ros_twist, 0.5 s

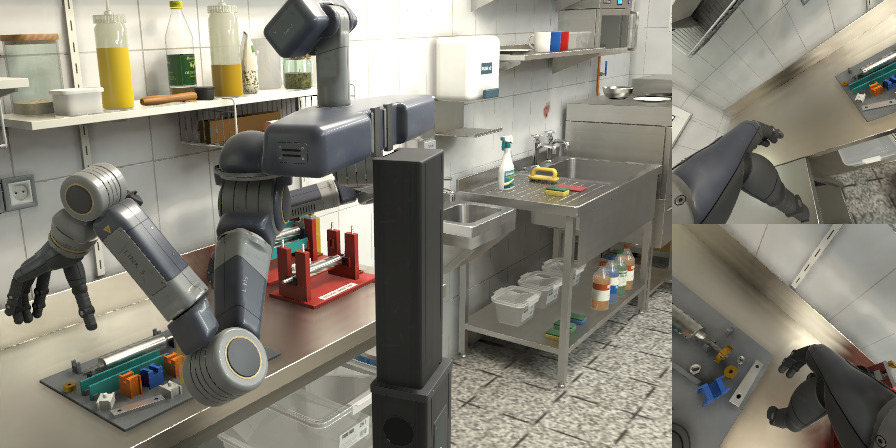R 501 -278 134, 1 3 -100, 98 -18 1, 51, tips 15 14 124, 24 80 126, 6 80 125, -10 40 66, -21 39 60. L 283 459 363, 0 0 -100, -100 0 0, 96, tips 15 12 123, 21 -106 124, 4 -106 125, -13 -107 122, -28 -104 102. Base. Camera -541 1184 768, 42 -87 -26, -90 -43 -3

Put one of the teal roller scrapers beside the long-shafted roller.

right_twist: {linear: {x: 0.053, y: 0.238, z: 0.000}, angular: {x: -0.02, y: 0.01, z: -0.07}}
right_gripper: {position: 0.019}
right_thumb: {thumb_x: 0.000, thumb_y: 0.021, thumb_z: 0.000}
right_index: {index_x: 0.000, index_y: -0.025, index_z: 0.000}
right_middle: {middle_x: 0.000, middle_y: -0.023, middle_z: 0.000}
right_ring: {ring_x: 0.000, ring_y: 0.000, ring_z: 0.000}
right_little: {little_x: 0.000, little_y: 0.000, little_z: 0.000}
left_twist: {linear: {x: 0.000, y: 0.001, z: 0.000}, angular: {x: 0.00, y: 0.00, z: 0.00}}
left_gripper: {position: 0.096}
left_thumb: {thumb_x: 0.000, thumb_y: 0.000, thumb_z: 0.000}
left_index: {index_x: 0.000, index_y: 0.000, index_z: 0.000}
left_middle: {middle_x: 0.000, middle_y: 0.000, middle_z: 0.000}
left_ring: {ring_x: 0.000, ring_y: 0.000, ring_z: 0.000}
left_little: {little_x: 0.000, little_y: 0.000, little_z: 0.000}
cmd_vel: {linear: {x: 0.000, y: 0.000}, angular: {z: 0.000}}
